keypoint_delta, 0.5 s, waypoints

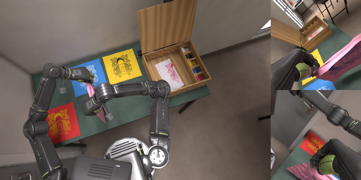R -240 876 176, 0 100 2, -93 1 -36, 0, tips 16 41 124, 22 49 125, 6 49 126, -12 47 122, -28 49 109. L -304 906 360, 0 100 -1, -95 0 -32, 0, tips 15 -58 121, 22 -66 126, 3 -62 124, -13 -59 121, -27 -60 109. Base. Camera 1194, -3 95 32, 100 3 0

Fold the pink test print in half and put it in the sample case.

R500500499t504534482i497480490m500488493r500500500l500500500 L499501499501500500501500500t504476486i497522493m501507497r500499500l500500500
